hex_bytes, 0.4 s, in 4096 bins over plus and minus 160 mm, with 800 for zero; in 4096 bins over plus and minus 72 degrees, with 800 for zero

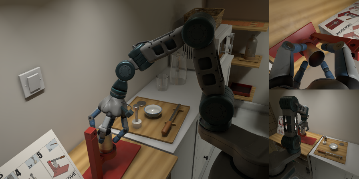R -139 567 729, -35 90 -24, -93 -30 22, 68, tips 0 -44 157, 43 0 157, 0 43 157, -43 0 158. Camera 740, -2 46 89, 100 4 0

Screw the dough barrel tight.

8018008008017FE2E6942800800800800800800800800800800800800
